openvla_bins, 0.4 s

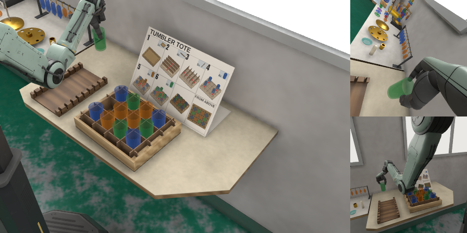R -337 -377 1698, 13 64 76, -33 -69 64, 31, tips 20 22 148, 19 89 150, 8 54 75, -14 52 67. Base. Camera 1160, 3 -70 -72

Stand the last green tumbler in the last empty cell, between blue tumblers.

122 181 77 128 138 138 35 128 128 128 128 128 128 128 128 128 128 128 128 128 128 128
